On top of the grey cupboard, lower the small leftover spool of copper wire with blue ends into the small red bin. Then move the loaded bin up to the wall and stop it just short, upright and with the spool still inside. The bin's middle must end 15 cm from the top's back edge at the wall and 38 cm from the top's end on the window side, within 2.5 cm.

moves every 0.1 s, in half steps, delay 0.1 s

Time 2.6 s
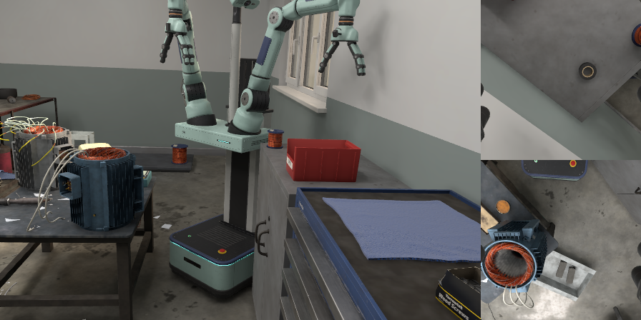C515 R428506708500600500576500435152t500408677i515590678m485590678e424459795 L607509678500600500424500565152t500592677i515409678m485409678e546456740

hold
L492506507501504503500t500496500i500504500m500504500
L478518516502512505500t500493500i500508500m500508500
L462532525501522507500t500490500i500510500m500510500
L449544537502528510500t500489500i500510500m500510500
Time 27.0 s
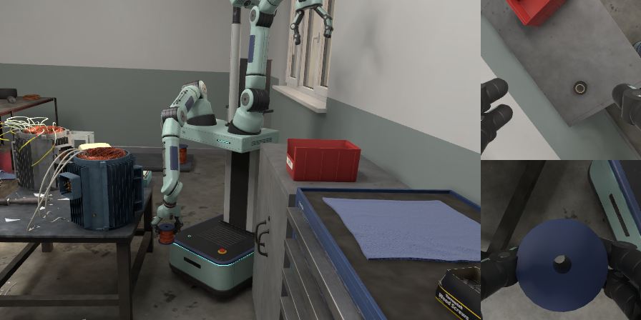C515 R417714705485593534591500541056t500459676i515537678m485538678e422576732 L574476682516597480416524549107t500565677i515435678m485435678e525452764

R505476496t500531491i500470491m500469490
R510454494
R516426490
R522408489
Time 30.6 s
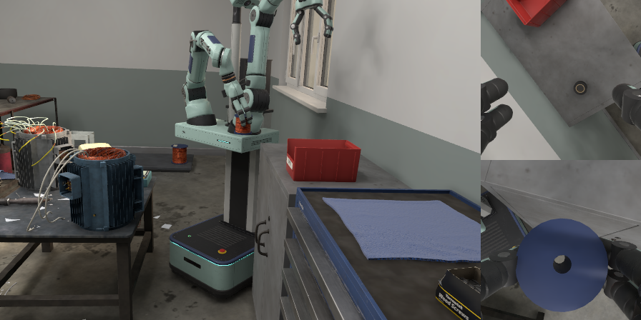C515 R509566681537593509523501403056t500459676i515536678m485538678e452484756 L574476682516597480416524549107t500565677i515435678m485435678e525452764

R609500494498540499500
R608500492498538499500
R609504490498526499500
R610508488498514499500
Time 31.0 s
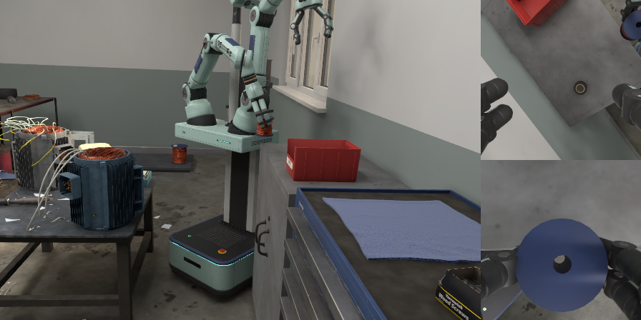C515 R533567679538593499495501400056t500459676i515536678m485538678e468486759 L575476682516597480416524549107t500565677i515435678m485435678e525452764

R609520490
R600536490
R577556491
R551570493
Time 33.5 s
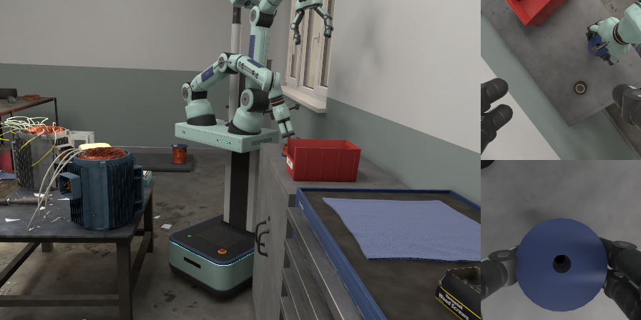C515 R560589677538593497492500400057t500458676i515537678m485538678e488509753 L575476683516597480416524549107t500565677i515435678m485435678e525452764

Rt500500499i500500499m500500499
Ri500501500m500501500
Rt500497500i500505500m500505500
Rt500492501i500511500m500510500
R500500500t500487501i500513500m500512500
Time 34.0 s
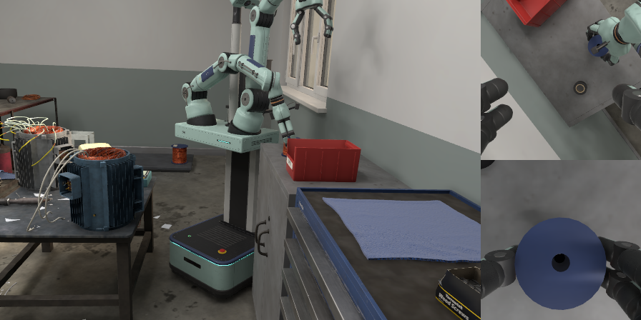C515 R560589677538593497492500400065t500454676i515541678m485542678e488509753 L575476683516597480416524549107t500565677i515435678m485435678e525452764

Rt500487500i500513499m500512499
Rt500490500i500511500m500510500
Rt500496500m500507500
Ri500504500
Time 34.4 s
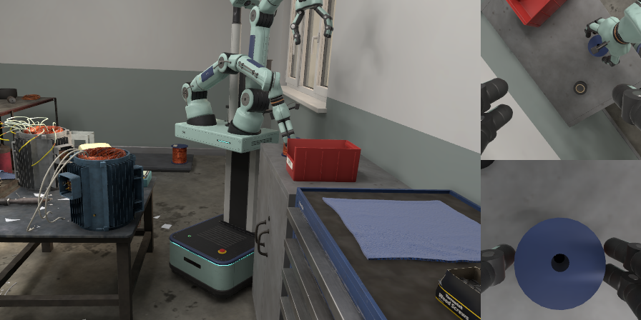C515 R560589677538593497492500400093t500440677i515555678m485555678e488509753 L575476683516597480416524549107t500565677i515435678m485435678e525452764

Rt500501500
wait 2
R490476502
R478450502
R467422503
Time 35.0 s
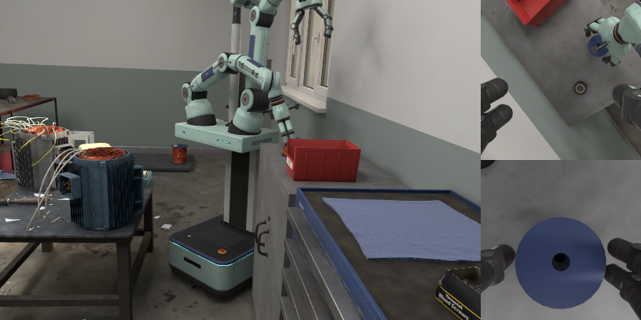C515 R560587677538593497492500400095t500440677i515558678m485558678e487508754 L575476682516597480416524549107t500565677i515435678m485435678e525452764

R457412504
R439416509
R421428513501500503500e458432528
R407442514500500504500
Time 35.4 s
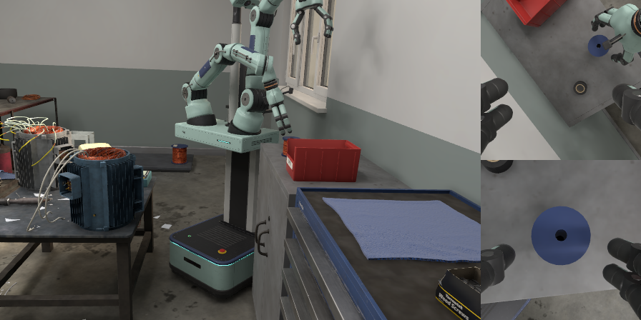C515 R551570678538592497491500400095t500440677i515558678m485558678e481496757 L575476682516597480416524549107t500565677i515435678m485435678e525452764

R403452517501500507500
R399462517503500508500
R396468518503500508500 L500502500
R395474519503500508500 L496518500500498500500
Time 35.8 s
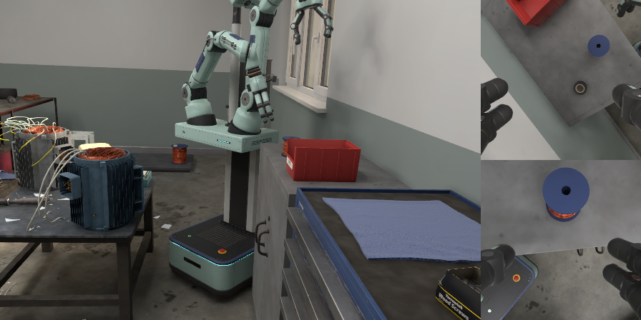C515 R530560681535594496491499400095t500440677i515558678m485558678e470483764 L575476683516597480416524549107t500565677i515435678m485435678e525452764

R395476519503498508500 L492538498501496503500
R393476518503498508500 L487560495503492504500
R393476518502500510500 L484580492504490505500
R393476518502500510500 L480594492503490506500
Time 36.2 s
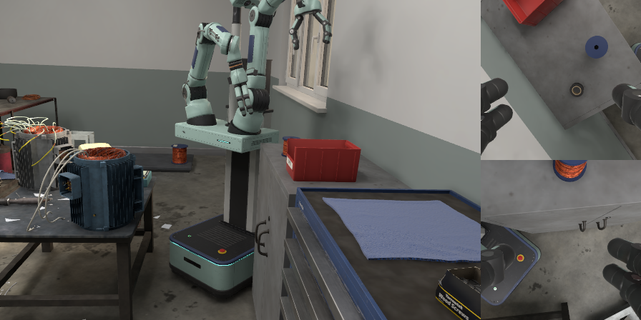C515 R508554685530595497492499400095t500440677i515558678m485558678e458473770 L573484682515597482414522546107t500565677i515435678m485435678e523452766

R395476519503500508500e462476525 L479598493505488507500
R394476517503500508500 L481600492505488507500
R394476517502500510500 L482602491503488506500e488500496
R394474517502500510500 L483602493503488506500e490498493
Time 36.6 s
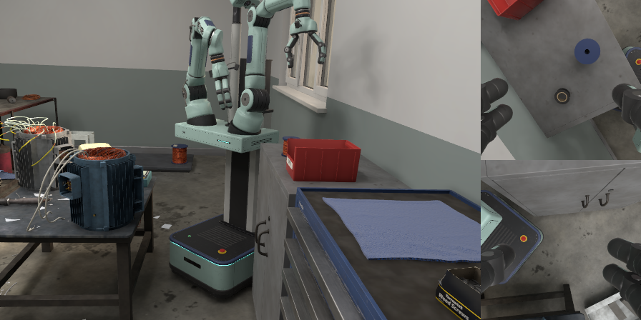C515 R486549689525597497491499400095t500440677i515558678m485558678e449467776 L569504680512598487410516540108t500566677i515435678m485435678e521453767

R393474518503500508500 L482602495503488506500e497498489
R393476518503500508500 L483602493503488506500e504498484
R396478518502500510500 L486602493503490506500e507498479
R399476517502500510500 L485602494505490507500
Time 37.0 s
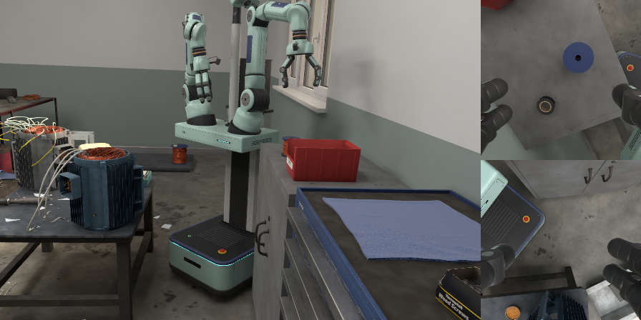C515 R463544693520598498491500400095t500440677i515558678m485558678e440463782 L565527679509599491406511532108t500566677i515435678m485435678e521452765

R406478516503500508500 L487604495505488507500
R423482514 L489604494504488505500
R443486509502500505500 L489602494504488505500
R470494505 L491598495503488506500
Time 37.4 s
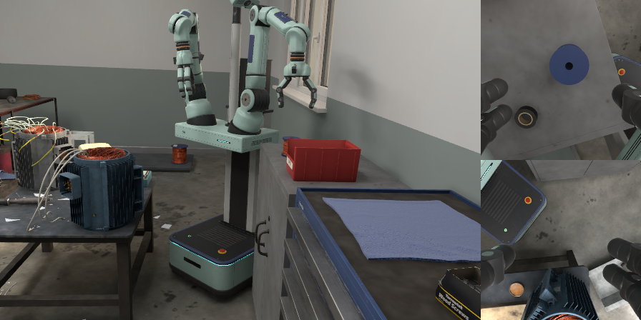C515 R444539696516599498491500400095t500440677i515558678m485558678e432461786 L563549678504600496403505524108t500566677i515435678m485435678e525452757

R490498502 L493592496502490505500
L495576497502492505500
L494556499501494503500
L497530501
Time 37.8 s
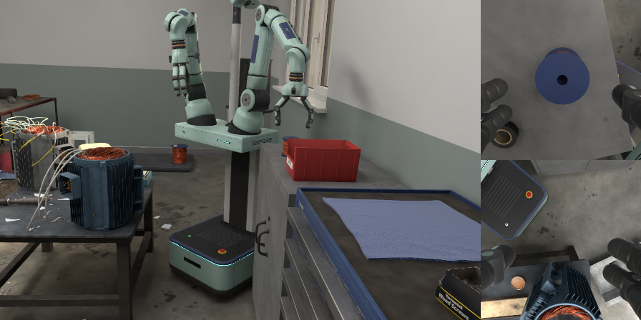C515 R440538697514599499491500400095t500440677i515558678m485558678e431461786 L561568677500600500401500517108t500566677i515435678m485435678e532453747

L500508500
L500498500500500500500
hold
hold
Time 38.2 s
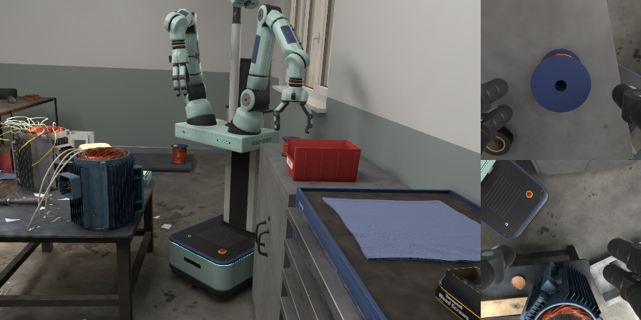C515 R440538697514599499491500400095t500440677i515558678m485558678e431461786 L560572677500600500401500515108t500566677i515435678m485435678e533453745

hold
L501528498t500495500i500501500m500502501
L500556496t500492500i500504500m500506501
L499568497t500489500i500508500m500509500
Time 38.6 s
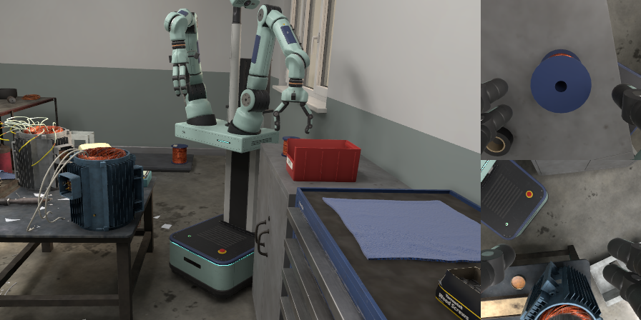C515 R440538697514599499491500400095t500440677i515558678m485558678e431461786 L560574677500600500401500515107t500565677i515435678m485435678e534453744

L500562500t500491500i500510500m500511500
L499546502i500511500m500511500
L500530500t500497500i500511500m500511500
L500514500t500497500i500512500m500511500
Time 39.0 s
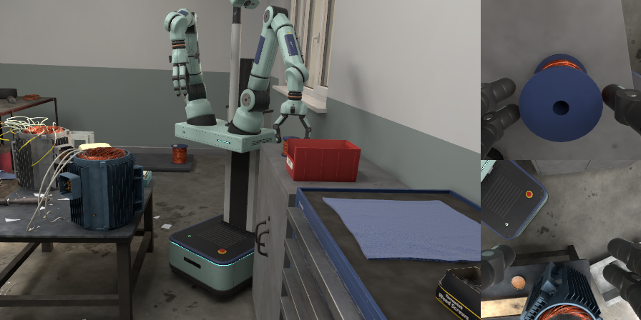C515 R440538697514599499491500400095t500440677i515558678m485558678e431461786 L560587676500600500401500515085t500554677i515445678m485447678e540455736

Lt500495500i500512500m500511500
Lt500492500i500512500m500512500
Lt500490500i500512500m500511500
Lt500489500i500505500m500506500
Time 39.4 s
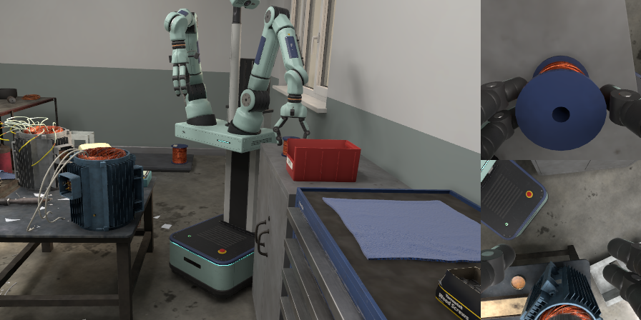C515 R440538697514599499491500400095t500440677i515558678m485558678e431461786 L560589676500600500401500515067t500549677i515459678m485459678e541456735

Lt500493500i500501500m500500499
Lt500489498i500509498m500510498
Lt500477494i500520495m500521495
Lt500467489i500529491m500530491
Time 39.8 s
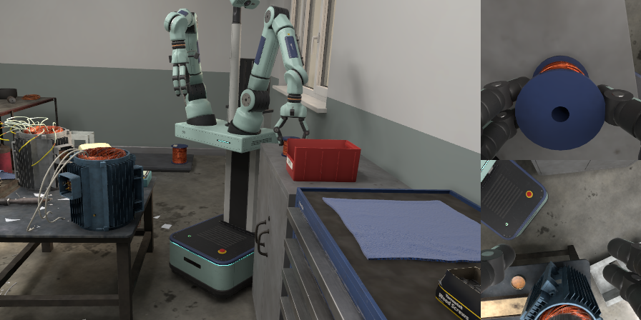C515 R440538697514599499491500400095t500440677i515558678m485558678e431461786 L560589676500600500401500515059t500543677i515462679m485461678e541456735

Li500527492
Lt500468490i500529491m500531491
hold
hold
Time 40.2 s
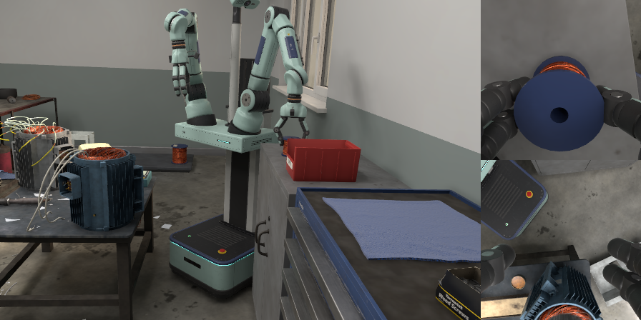C515 R440538697514599499491500400095t500440677i515558678m485558678e431461786 L560589676500600500401501515055t500540676i515463678m485462678e541456735

L500480500
L500458500
L501428498e462488539
L500402496500498500500e456486545
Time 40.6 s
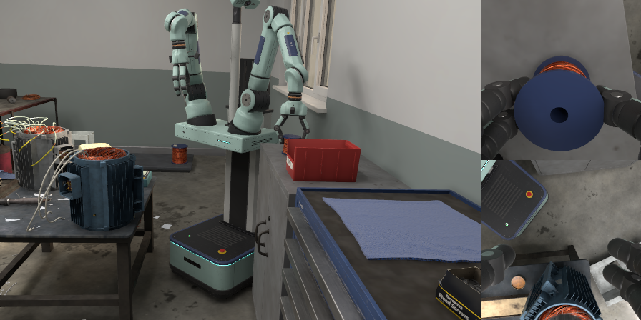C515 R440538697514599499491500400095t500440677i515558678m485558678e431461786 L561585676500600500401500515055t500540676i515463678m485462678e539455738

L504388484500496500500e463490539
L508388468500494500500e480496521
L515400447502492501500
L520414427502492501500
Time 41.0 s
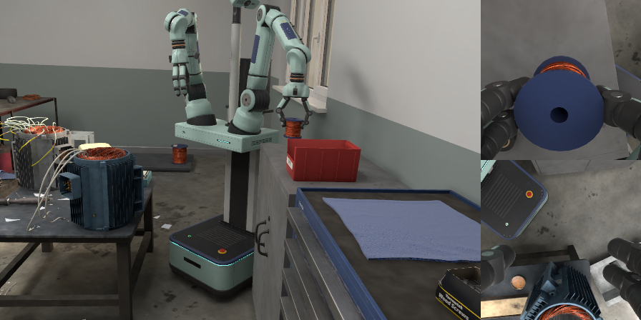C515 R440538697514599499491500400095t500440677i515558678m485558678e431461786 L561564673500600499401500513055t500540676i515463678m485462678e532453746

L524434411500492500500
L525452400500492500500
L526470394500492500500
L528482391500492500500
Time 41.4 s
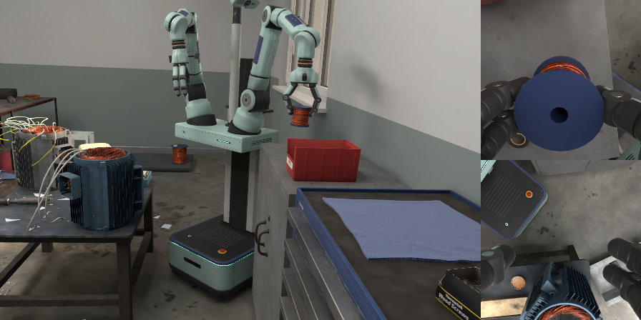C515 R440538697514599499491500400095t500440677i515558678m485558678e431461786 L566550655500600500400500507055t500540676i515463678m485462678e540455736

L528490391498492499500
L526492391497492501500
L525494393497492501500
L526496394498492499500
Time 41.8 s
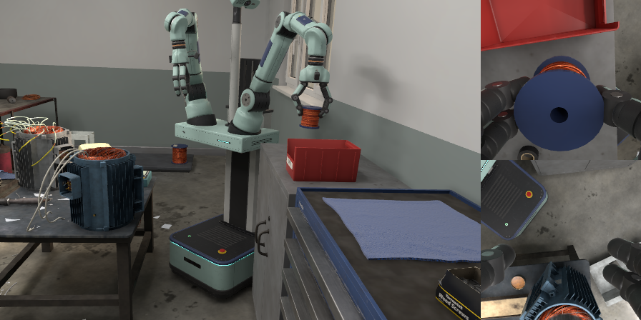C515 R440538697514599499491500400095t500440677i515558678m485558678e431461786 L572548632499600501400499500055t500540676i515463678m485462678e554465717

L526500399498494499500
L524504407498494499500
L518512423496494498500e519566429
L514518444496496498500
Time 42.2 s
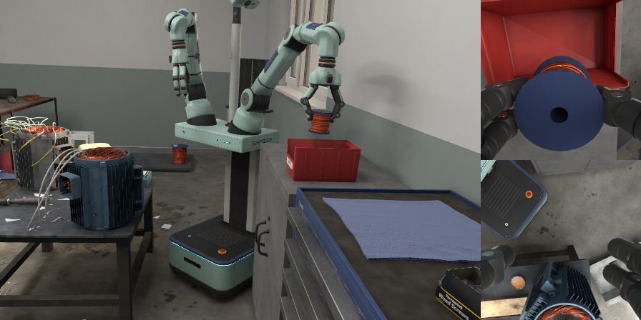C515 R440538697514599499491500400095t500440677i515558678m485558678e431461786 L578550611499600501400499495055t500540676i515463678m485462678e562480697

L509514471498498499500
L503502490
hold
hold
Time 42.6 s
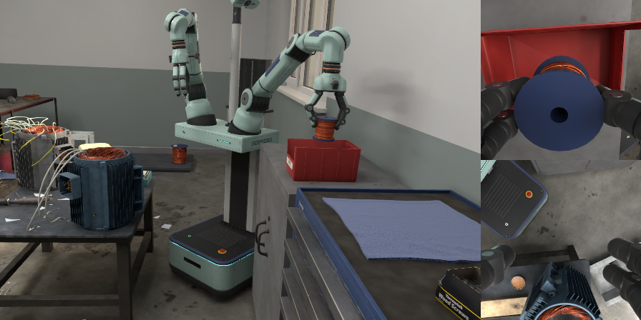C515 R440538697514599499491500400095t500440677i515558678m485558678e431461786 L579554602499600501400499493055t500540676i515463678m485462678e563488689

hold
hold
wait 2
L499492502
hold
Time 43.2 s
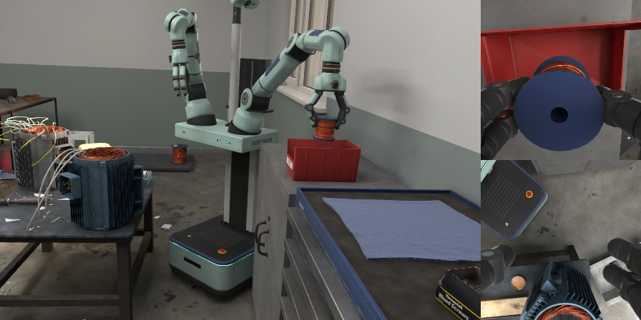C515 R440538697514599499491500400095t500440677i515558678m485558678e431461786 L580553603499600500400499493055t500540676i515463678m485462678e563488690

hold
L496514503
L496538503
L496562503
L499574502
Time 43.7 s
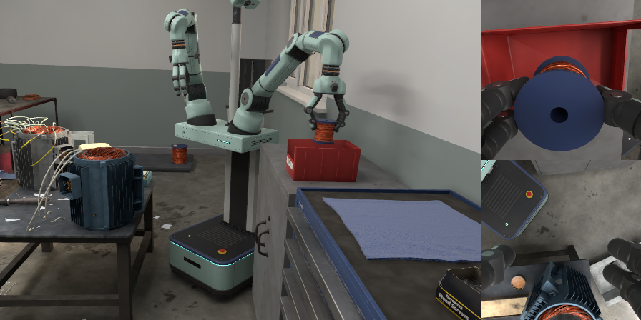C515 R440538697514599499491500400095t500440677i515558678m485558678e431461786 L579558603499600500400499493055t500540676i515463678m485462678e564488690

L498582504498498499500
L499582502
L499570502
L499556502
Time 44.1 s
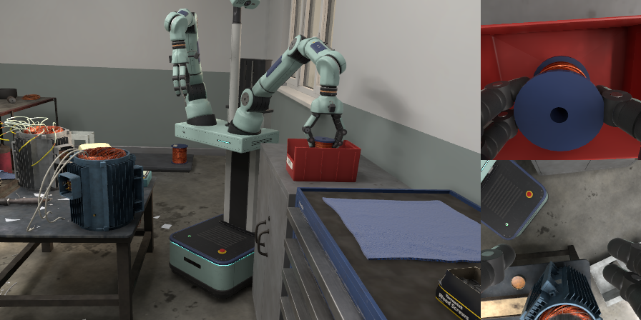C515 R440538697514599499491500400095t500440677i515558678m485558678e431461786 L579576603500600500400500492055t500540676i515463678m485462678e566490690

L499538502e514514496
L499522502
L499512502
L499508502
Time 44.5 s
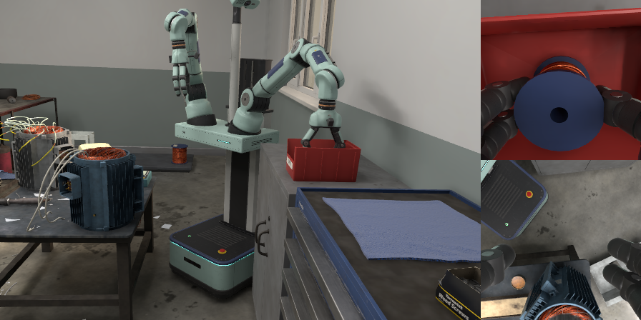C515 R440538697514599499491500400095t500440677i515558678m485558678e431461786 L579586603500600500400500492055t500540676i515463678m485462678e569493688

hold
hold
L499502502t500476494i500523494m500524494
Lt500492499i500508499m500508499
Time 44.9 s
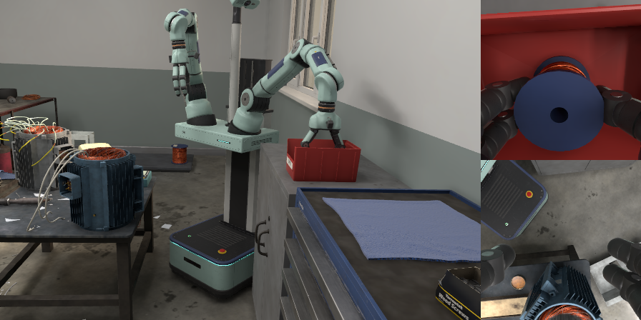C515 R440538697514599499491500400095t500440677i515558678m485558678e431461786 L579588603500600499400500492055t500540676i515463678m485462678e569494688

Lt500501500i500499500m500500501
L502500501m500499500
Li500499500
Lt500499500i500499500m500499500
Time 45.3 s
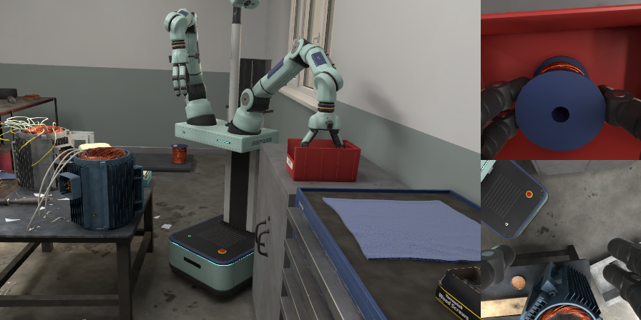C515 R440538697514599499491500400095t500440677i515558678m485558678e431461786 L579588603500600499400500492059t500543676i515462678m485461679e569494688

Lt500501500i500497500m500497500
Lt500505500i500491500m500492500
Lt500510500i500489500m500490500
Lt500514500i500488500m500489500
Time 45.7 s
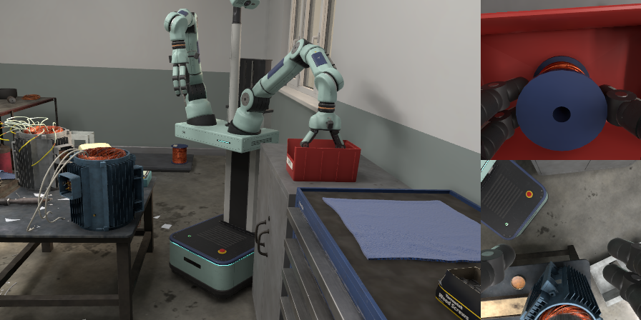C515 R440538697514599499491500400095t500440677i515558678m485558678e431461786 L579588603500600499400500492067t500547677i515457678m485456679e569494688

Lt500513500i500488500m500489500
Li500490500m500491500
Lt500502500m500494499
hold
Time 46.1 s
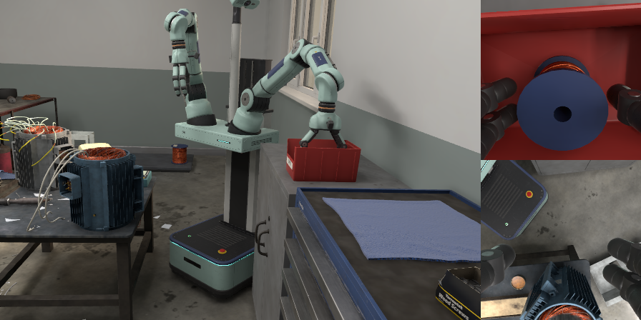C515 R440538697514599499491500400095t500440677i515558678m485558678e431461786 L579588603500600499400500492094t500560677i515444679m485444679e569494688

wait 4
L498500499
hold
hold
hold
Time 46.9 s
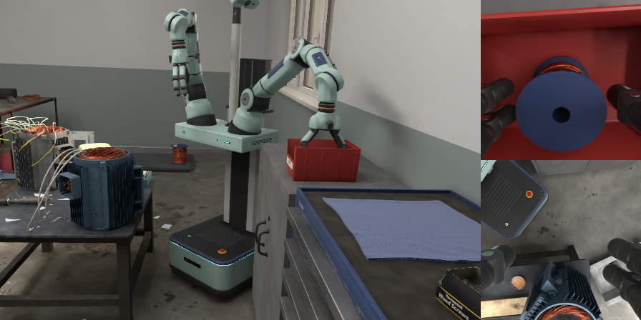C515 R440538697514599499491500400095t500440677i515558678m485558678e431461786 L579588603500600499400500492095t500560677i515442679m485442678e569494688

L500470500t500496500i500502500m500504500
L500440500t500492500i500506500m500507500
L500426500t500489500i500509500m500510500
L497434501500502500500t500490500i500511500m500511500
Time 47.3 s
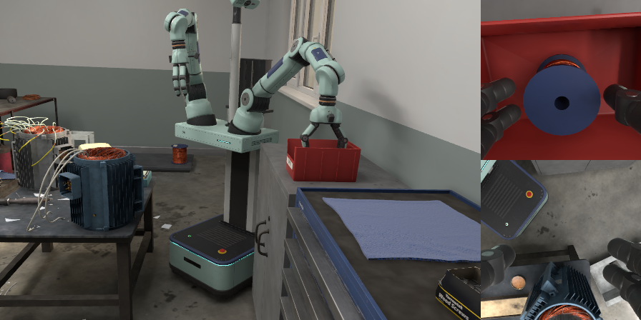C515 R440538697514599499491500400095t500440677i515558678m485558678e431461786 L579580603500600499400500492086t500555677i515445679m485446678e568492689

L498450499500510500500t500490500i500511500m500512500
L500466500503520499500t500489500i500512500m500512500
L500476500503528499500t500488500i500512500m500512500
L500480500500534500500t500488500i500512500m500511500
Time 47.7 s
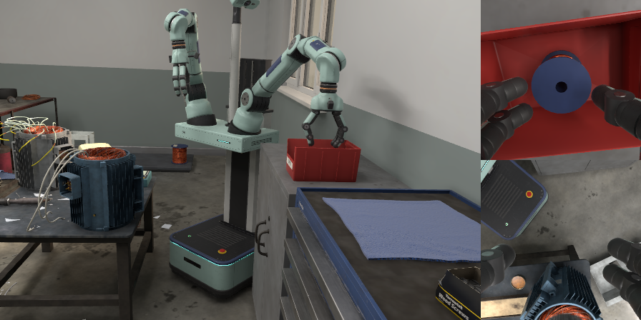C515 R440538697514599499491500400095t500440677i515558678m485558678e431461786 L579570603500600500400500502060t500542677i515458679m485460678e566489690

L499480502500536500500t500496499i500503499m500503499
L500478504500536500500t500486496i500512497m500511497
L499480506500536500500t500498500i500503500m500502500
L500482509500536500500t500495499i500504499m500503500e507496508
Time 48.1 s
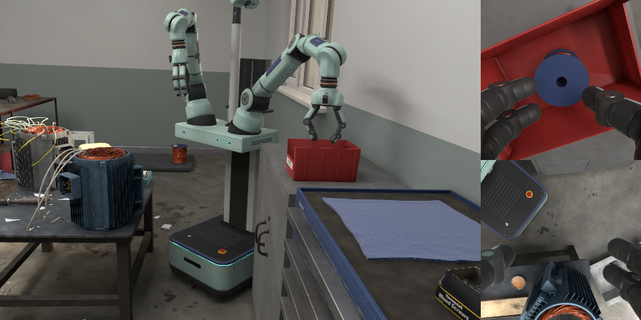C515 R440538697514599499491500400095t500440677i515558678m485558678e431461786 L579566603500600499404500528038t500530675i515469677m485470676e565488691

L501484512500536500500t500488497i500510498m500509499
L501486514500536500500t500503501i500500501m500499501
L498488517502536501500i500498501m500498501
L497492519502536501500
